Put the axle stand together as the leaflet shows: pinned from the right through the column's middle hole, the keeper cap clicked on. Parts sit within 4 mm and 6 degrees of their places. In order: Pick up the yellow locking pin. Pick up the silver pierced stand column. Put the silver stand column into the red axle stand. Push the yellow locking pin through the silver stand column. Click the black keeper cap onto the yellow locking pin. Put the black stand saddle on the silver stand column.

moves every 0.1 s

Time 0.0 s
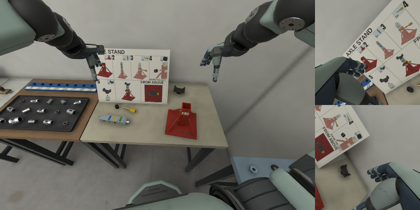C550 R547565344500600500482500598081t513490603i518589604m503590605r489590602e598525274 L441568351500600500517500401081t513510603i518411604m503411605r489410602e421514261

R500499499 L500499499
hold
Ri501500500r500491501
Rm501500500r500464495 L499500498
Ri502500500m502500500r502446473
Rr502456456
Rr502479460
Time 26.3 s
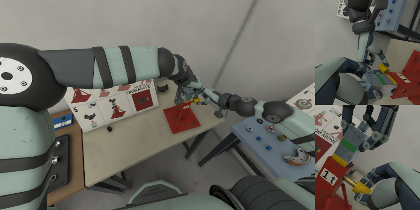C550 R547607345456586527472458586015t513525604i520553605m505553605r492532549e623580259 L533589341495594534403503477025t513481604i519443605m505444605r491469550e454526282

R486499494
R488499494
R490499496
R492499497
hold
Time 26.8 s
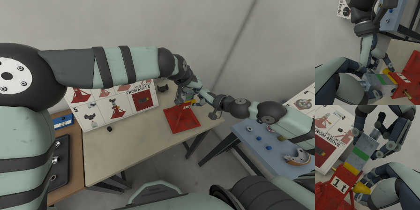C550 R542607343456586527472458586015t513525604i520553605m505553605r492532549e623576262 L533589341495594534403503477025t513481604i519443605m505444605r491469550e454526282

hold
hold
L499500498t501484496i499509498m500507498
Lt501500500i500500501m500501500
L499500498t500501500i500499500m500499500
hold
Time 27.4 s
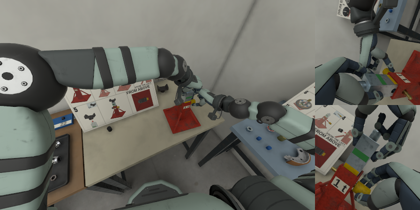C550 R542607343456586527472458586015t513525604i520553605m505553605r492532549e623576263 L533589341495594534403503477028t514483605i519442606m505442606r491469550e454526282

L499496497t500500499i500499499m500499499
L499490495
L499481493t500504500i500495500m500495500
L498475490t500507500i500491500m500491500r500499503
L491473487t499507500i501491500m500490500r500499504
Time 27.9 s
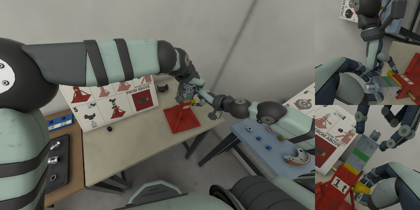C550 R542607343456586527472458586015t513525604i520553605m505553605r492532549e623576263 L533582338495594534403503477036t513486604i519437606m505437605r491468550e453523279

L481475486t499504500i501495500m500495500r500498505
L468484487i501499500
L457495489
L450506491t500499500
L450514493e456505495
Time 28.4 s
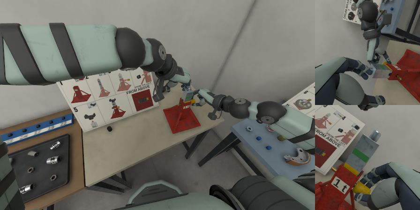C550 R542607343456586527472458586015t513525604i520553605m505553605r492532549e623576263 L515576333495594535403503477045t513490604i520432605m505432605r491466555e436517273

L450518494499498500500e457509496
L450521495497495500500
L451521495496492499500
L452521495495489499500
L452522495494487498500
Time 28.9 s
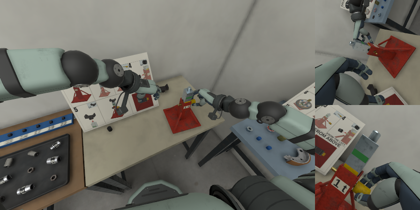C550 R542607343456586527472458586015t513525604i520553605m505553605r492532549e623577263 L488588330493595529406503466044t513489604i520432605m505432605r491466555e415522269

L452522496493486498500
L451522495493485498500
L451521495493485497500e470517488
L451521495493485496500e469520486
L451523494494485496500e471521484
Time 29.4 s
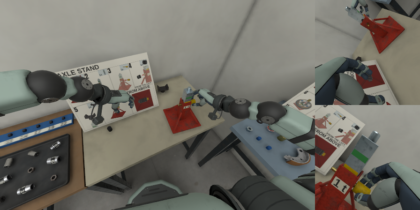C550 R542607343456586527472458586015t513525604i520553605m505553605r492532549e623577263 L462600328492599514419502441044t513489604i520432605m505432605r491466555e397531261

L452524494494485497500e474521484
L454525494494485496500
L460527495495486496500
L467529496496487496500
L477525497497490497500
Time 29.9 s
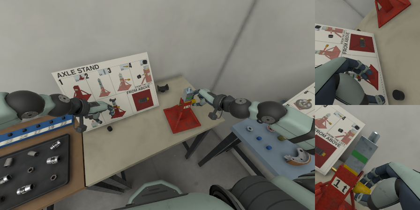C550 R542607344456586528472458586015t513525604i520553605m505552605r492532549e623577263 L439615325498600502438500421044t513489604i520432605m505432605r491466555e385542253

L488517498498494498500
L495509498499497499500
hold
hold
hold
hold
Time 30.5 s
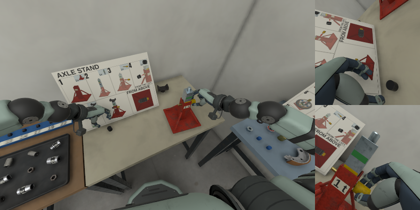C550 R542607343456586528472458586015t513525604i520553605m505553605r492532549e623577263 L436620325500600500443500418044t513489604i520432605m505432605r491466555e383545252

hold
L500499500
hold
hold
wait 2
L502505498t500496500i500503500m500503500
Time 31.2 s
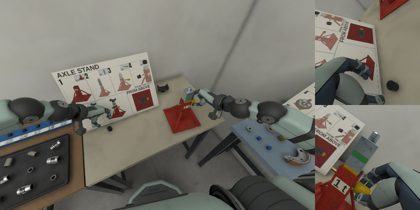C550 R542607343456586528472458586015t513525604i520553605m505553605r492532549e623577263 L436620325500600500443500418044t513489604i520432605m505432605r491466555e384545253

L504511496t500495500i500505500m500505500
L505519495i500505500m500505500
L505523495t500496500i500505500m500505500
L504523496t500496500i500506500m500505500
L502519497i500506500m500505500
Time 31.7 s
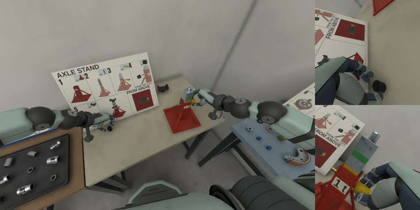C550 R542607343456586527472458586015t513525604i520553605m505553605r492532549e623577263 L439631323500600500443500418030t513483604i520440606m505440605r491466555e384549256

L501513498t500496500i500506500m500505500
L500507498t500496500i500506500m500505500
L500503499t500496500i500506500m500505500
Lt500496500i500506500m500505500
Lt500496500i500506500m500505500
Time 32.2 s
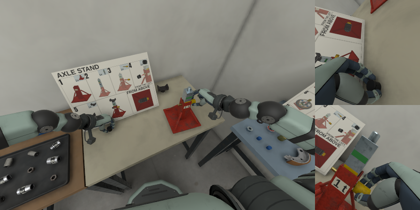C550 R542607343456586528472458586015t513525604i520553605m505553605r492532549e623577263 L439634323500600500443500418018t513478604i520448606m505447605r491466555e384550258

Lt500501500i500506500m500505500
Lt500494500i497504499m498506500
Lt502480496i497511496m498512494
Lt503477494i497509496m499510494
Lt502478494
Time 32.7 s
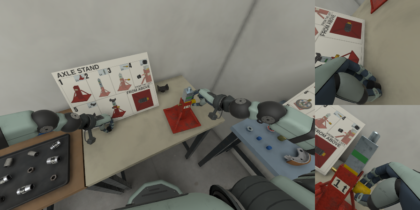C550 R542607343456586528472458586015t513525604i520553605m505553605r492532549e623577263 L439634323500600500443500418013t514477605i518451606m503451605r491466555e384550258

Lm501508496
Lt499480494m501508496
Lt499481494i499510496m501508496
Lm501507496
hold
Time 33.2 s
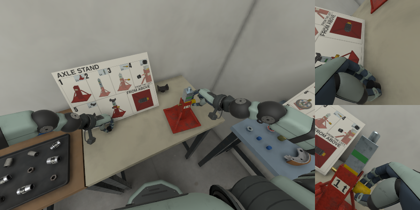C550 R542607343456586527472458586015t513525604i520553605m505553605r492532549e623577263 L439634323500600500443500418014t513476605i518451606m503450605r491466555e384550258

hold
hold
hold
L500494499
L500488499499499500500
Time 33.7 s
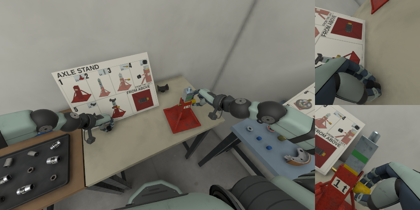C550 R542607343456586527472458586015t513525604i520553605m505553605r492532549e623577263 L439632323500600500443500418014t513476605i518451606m503450605r491466555e384550258

L501481499497496498500
L504476501494494497500
L508476502491491495500
L513479503489489494500
L517483504489488493500e511492513
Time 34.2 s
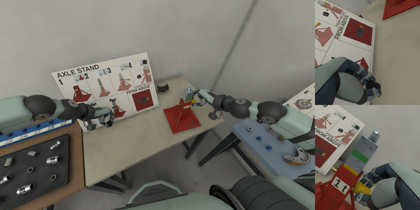C550 R542607344456586528472458586015t513525604i520553605m505553605r492532549e623577263 L444621324510599486456491411014t513476605i518451606m503450605r491466555e387543259

L521488504489487492500
L522492504489487491500
L523493504490487491500
L524495503491487490500
L524496503491488489500
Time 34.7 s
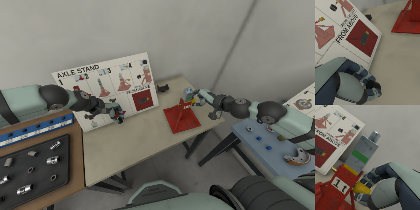C550 R542607343456586528472458586015t513525604i520553605m505553605r492532549e623577263 L457617326532591472476479405014t513476605i518451606m503450605r491466555e393541266

L524497503491488489500
L524497503492487489500
L524498502493487488500
L524498502493487488500
L524497501494488488500
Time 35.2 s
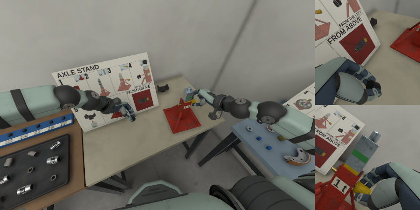C550 R542607343456586528472458586015t513525604i520553605m505553605r492532549e623577262 L472615328557576470493468406014t513476605i518451606m503450605r491466555e395545272

L525497501494488487500
L524497501495487487500
L524496500496487487500
L524496500496488487500
L524497500496488486500e501516509
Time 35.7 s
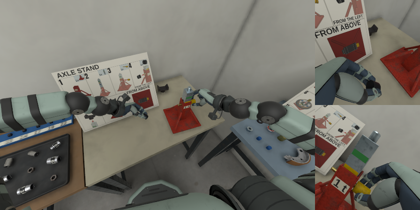C550 R542607343456586528472458586015t513525604i520553605m505553605r492532549e623577263 L486613329580557479506459409014t513476605i518451606m503450605r491466555e396550276

L524496500497487486500e501517509
L524495500498487486500
L525495499499488486500
L525495499500487486500
L524496500500487486500
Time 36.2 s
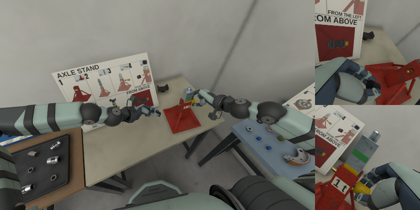C550 R542607343456586528472458586015t513525604i520553605m505553605r492532549e623577262 L500610330594533499516453413014t513476605i518451606m503450605r491466555e399558281

L524495501500488486500
L525495503501488486500
L524495504502487486500
L523496506503487486500
L520497507503489488500
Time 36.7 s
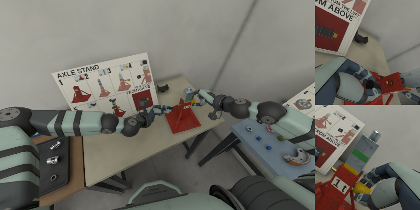C550 R542607343456586527472458586015t513525604i520553605m505553605r492532549e623577262 L513607333598510520522451416014t513476605i518451606m503450605r491466555e407568290

L514498507502492491500
L508499505502494494500
L503499502501497497500
hold
hold
hold
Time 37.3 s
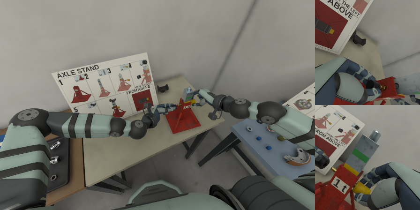C550 R542607343456586527472458586015t513525604i520553605m505553605r492532549e623577262 L517607336596500529525450417014t513476605i518451606m503450605r491466555e412574293

hold
hold
L499500498
hold
hold
L499499499
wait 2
L500499500500500499500
L501499501501500498500
L504500503501500498500
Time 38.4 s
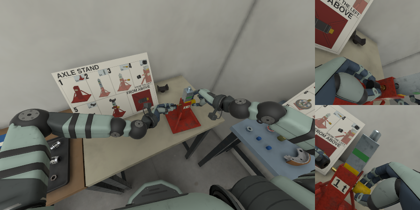C550 R542607343456586527472458586015t513525604i520553605m505553605r492532549e623577262 L517607337596498529524450417014t513476605i518451606m503450605r491466555e412574293

L505500504501499497500
L506500503
L506500502
L505499502500500499500
L504499501
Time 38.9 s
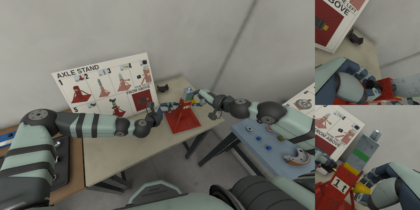C550 R542607343456586528472458586015t513525604i520553605m505553605r492532549e623577262 L520607339595495530523450417014t513476605i518451606m503450605r491466555e415576294

hold
hold
hold
hold
R499499498
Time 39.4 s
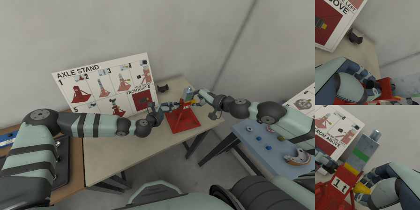C550 R542607343456586528472458586015t513525604i520553605m505553605r492532549e623577262 L521607339595495530523450417014t513476605i518451606m503450605r491466555e416576295

R498499498
hold
R497499498
R496499498 L500499499
R496499498 L501499499
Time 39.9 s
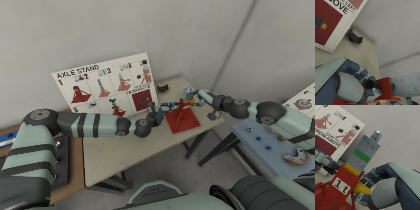C550 R541607343456586528472458586015t513525604i520553605m505553605r492532549e623576263 L521607339595495530523450417014t513476605i518451606m503450605r491466555e416576295

L503499500
L505499500
R499499498 L506499501
R500499498 L507499501
hold
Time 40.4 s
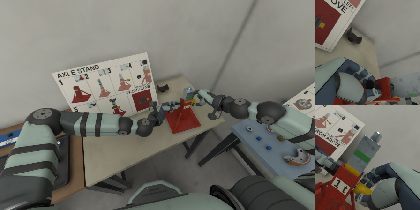C550 R542607343456586528472458586015t511525604i520553605m505553605r492532549e623576263 L523607340595495530523450417013t512477605i518451605m503450604r491466555e418577295

R499499498
L500499498
R498499498 L497499497
L495499497
L494499497
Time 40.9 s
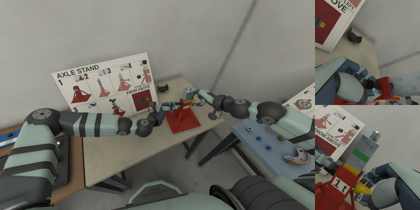C550 R542607343456585528472458586015t512525604i520553605m505553605r492532549e623576263 L522607339595495529523450417014t513476605i518451605m503450604r491466555e417576295

L495499497
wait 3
L496499499
hold
L495499498
L494499498
hold
hold
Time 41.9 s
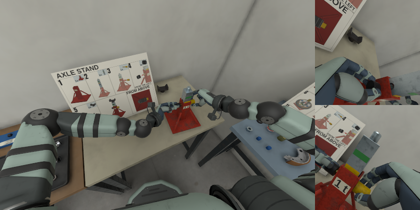C550 R541607343456585527472458586015t513525604i520553605m505553605r492532549e623576263 L521607339596495529523450417014t513476605i518450606m503449605r491466555e415576294

hold
Rt501510498i499495499m500496499 L496499499t500490498i500505498m500504498
Rt501500500i500499500m500499500 L498499499t500501500i500501500m500501500
Rt500499500i500501500m500501500 L499499500i500499500m500499500
L500499500e502504501
R502496498t500500499i500501500m500501500 L497500499t500500499i499499500m500499500
R505490496t500500499i500501500m500502500 L491500496t500501500m500499500
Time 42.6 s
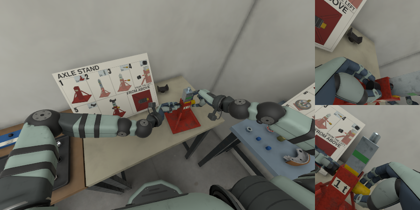C550 R542608343456586527472458586019t513522605i521554605m505554605r492532549e623577262 L521608339595495530523450417018t512479605i518449606m503447605r491466555e416578294

R507482494t500496500i500505500m500505500 L483500493t500504500i499495500m500495500
R509477494500498499500t500492500i500508500m500508500r500501503 L476500492t500506499i501489499m501491500
R509475498500495496500t500490500i500511500m500511500r500501505 L468500491t500508499i502487499m501489500
R507475505500492493500t500489500i499512500m500512500r500502505 L463500490t500508499i502488499m502488500
R502478515500488491500t500489500i499512500m500512500r500501504 L460500490t500508500i502490500m501489500
